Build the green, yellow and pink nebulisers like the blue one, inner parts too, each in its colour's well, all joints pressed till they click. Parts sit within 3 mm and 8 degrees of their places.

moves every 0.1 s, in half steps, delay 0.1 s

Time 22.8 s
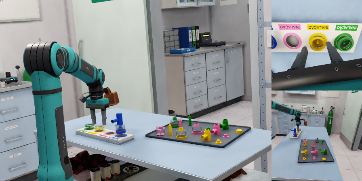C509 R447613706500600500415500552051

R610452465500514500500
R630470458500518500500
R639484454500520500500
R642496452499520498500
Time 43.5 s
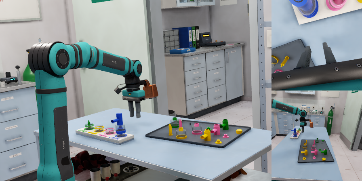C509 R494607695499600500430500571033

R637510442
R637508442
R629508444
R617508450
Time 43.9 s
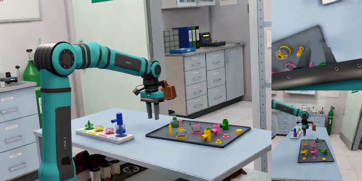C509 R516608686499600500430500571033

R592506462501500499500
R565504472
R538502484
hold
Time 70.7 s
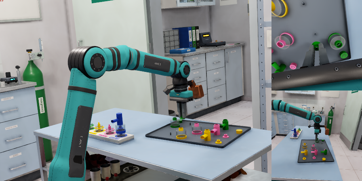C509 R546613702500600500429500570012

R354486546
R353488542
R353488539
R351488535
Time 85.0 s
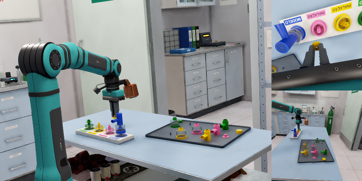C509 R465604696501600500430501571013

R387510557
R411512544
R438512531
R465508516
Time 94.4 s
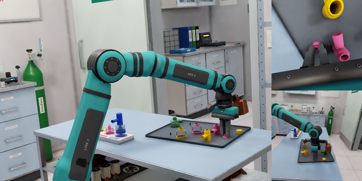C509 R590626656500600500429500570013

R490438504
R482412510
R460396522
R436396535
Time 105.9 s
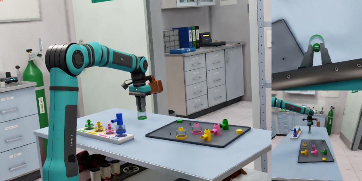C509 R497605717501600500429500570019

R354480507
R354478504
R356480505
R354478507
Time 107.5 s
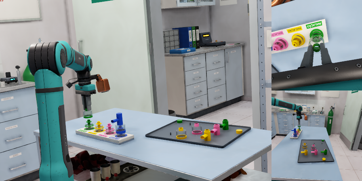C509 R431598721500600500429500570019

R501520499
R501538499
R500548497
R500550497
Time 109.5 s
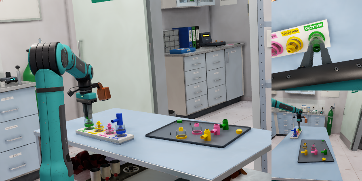C509 R431609721500600500429500570020

hold
hold
hold
R500500497
R500506497
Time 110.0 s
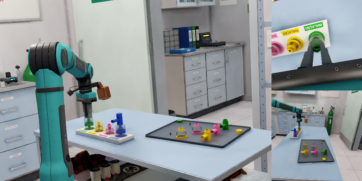C509 R431608721500600500429500570019

hold
R499504499500500500513
hold
hold
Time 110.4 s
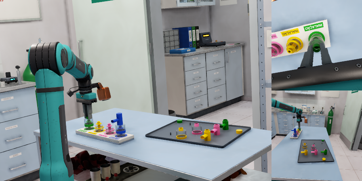C509 R431609721500600500429500570027

R501498499
hold
hold
R500486497
R503472497
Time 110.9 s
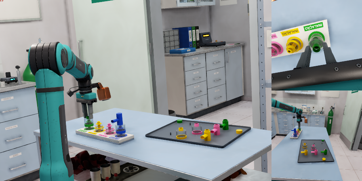C509 R431609721500600500429500570032

R516450490
R534436480500500500508
R568438463
R598450451
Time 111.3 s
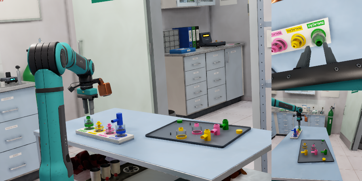C509 R434602719500600500429500570041

R620470440
R629486434
R633498430
R635506431
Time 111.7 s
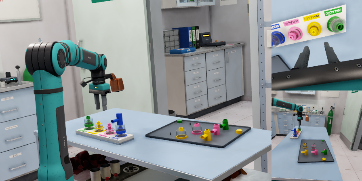C509 R452598711499600500429499570040

R636510430
R636514430500502497500
R635518431
R634518431
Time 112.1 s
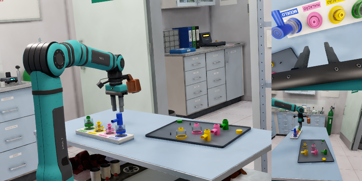C509 R474599700499600500429499571040

R636520432
R635520431
R635520431
R635520431
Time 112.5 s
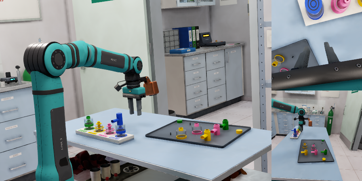C509 R495603690500600500430500571040

R635518431
R635518431
R635518431
R634520433
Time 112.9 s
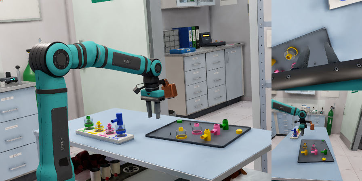C509 R516606679500600500430499571040

R627520437
R616518443
R590512454
R565508466
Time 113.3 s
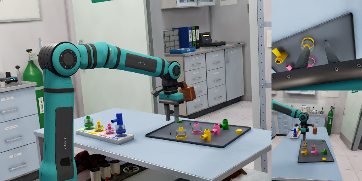C509 R536609670500600500430500571040

R537504480
hold
hold
hold
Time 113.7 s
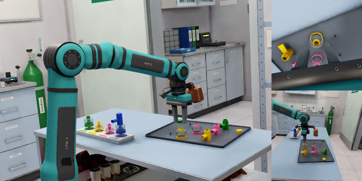C509 R542610666500600500430500571040

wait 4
R497498500
hold
hold
R499506499
R499516499
R499530499
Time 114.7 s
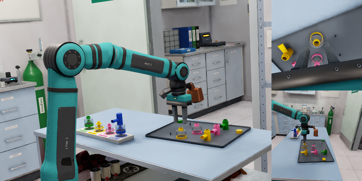C509 R542611666500600500430500571040

R499538499
R499536499
R499528499
R499516499
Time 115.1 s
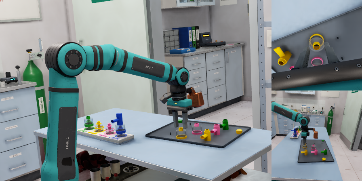C509 R543616666500600500430500571040

hold
hold
hold
hold
R497498500500500500474
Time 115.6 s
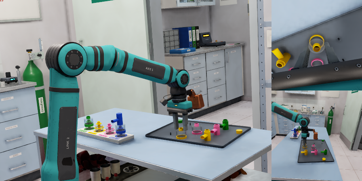C509 R543618666500600500430500571040

hold
hold
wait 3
R499486499
R496476501
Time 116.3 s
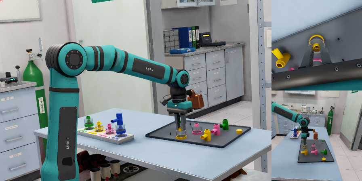C509 R542618666500600500430500571019

R485464513
R468458527
R442456550
R418458566
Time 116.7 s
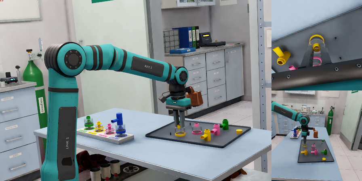C509 R541614668500600500430500571019

R399464577
R389468581
R382472580
R379474577
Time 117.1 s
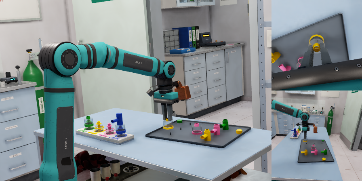C509 R527608679501600500430501571019

R375476570
R370478566
R367480560
R366480556
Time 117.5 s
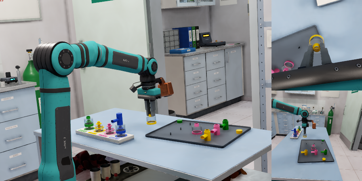C509 R508604691501600500430501571019

R365480549
R363478545
R360480539
R357480533
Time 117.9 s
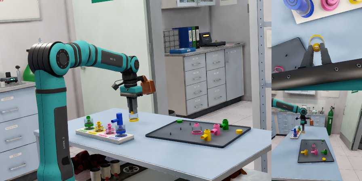C509 R487602700501600500430501571019

R357482528
R359482521
R366484516
R377488511
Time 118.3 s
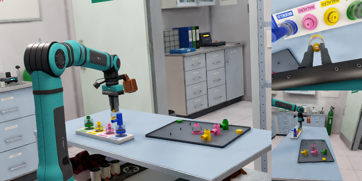C509 R464599705501600500430501571019

R404494506
R432500500
R462500499
R482500499501498501500
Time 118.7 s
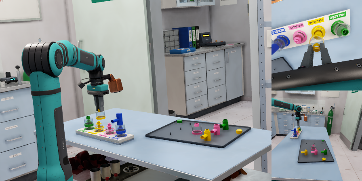C509 R448598707501600500430501571019

hold
hold
hold
hold
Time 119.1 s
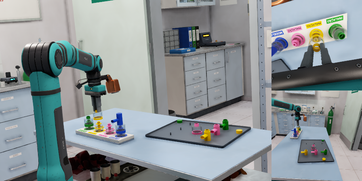C509 R445598707500600500429500570019

hold
R501498496
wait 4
R500508497
R500522497
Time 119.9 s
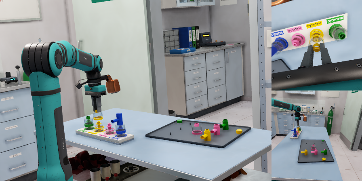C509 R445598706500600500429500570019

R500538497
R501550499
R500550497
R500546497
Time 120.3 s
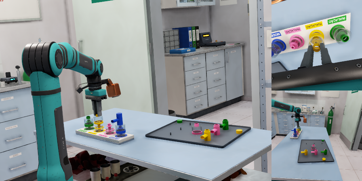C509 R446605706500600500429500570019

R500538497
R500536497
R500538497
R501544499
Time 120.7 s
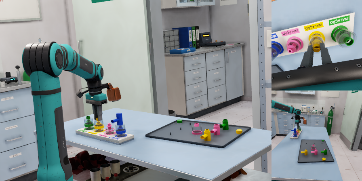C509 R446609706500600501429500570020

hold
hold
R500540497
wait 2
R499528499
R499514499
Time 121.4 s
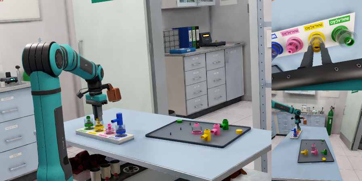C509 R446609706500600501429499570020

R499502499
R500490497
R500488497
hold
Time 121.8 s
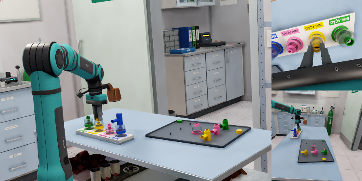C509 R446609706500600500429500570020

hold
hold
hold
hold
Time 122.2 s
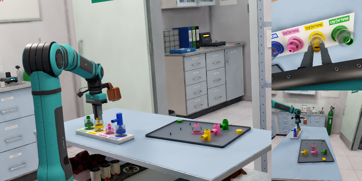C509 R446608706500600500429500570019

R500502497
R500506497
hold
R500502500500502500513
hold
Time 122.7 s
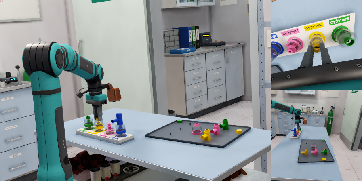C509 R446609706500600500429500570019

hold
R500498497500500500500
hold
hold
R500486497
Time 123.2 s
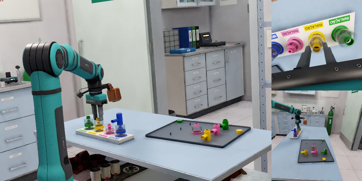C509 R446609706500600500429500571032

R503472497
R514452494
R534438489
R569440481
